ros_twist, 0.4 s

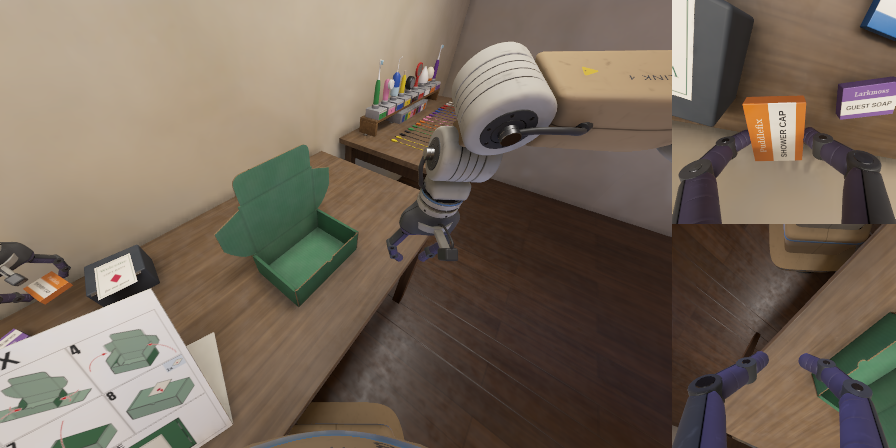R 390 -151 192, 10 0 -99, 0 100 0, 31, tips 0 -24 146, 0 23 147. L 377 692 86, 10 21 -97, -92 40 -1, 49, tips 0 26 146, 0 -40 146. Base. Head 0 44. Camera 106 3 558, 72 0 -70, 0 -100 0

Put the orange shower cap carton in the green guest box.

right_twist: {linear: {x: 0.001, y: 0.000, z: 0.000}, angular: {x: 0.00, y: 0.00, z: 0.00}}
right_gripper: {position: 0.031}
right_thumb: {thumb_x: 0.000, thumb_y: 0.000, thumb_z: 0.000}
right_index: {index_x: 0.000, index_y: 0.000, index_z: 0.000}
left_twist: {linear: {x: -0.002, y: -0.002, z: 0.013}, angular: {x: 0.00, y: 0.00, z: 0.00}}
left_gripper: {position: 0.034}
left_thumb: {thumb_x: 0.000, thumb_y: 0.000, thumb_z: 0.000}
left_index: {index_x: 0.000, index_y: 0.000, index_z: 0.000}
cmd_vel: {linear: {x: 0.000, y: 0.000}, angular: {z: 0.000}}
head: {pan: 0.00, tilt: 0.00}
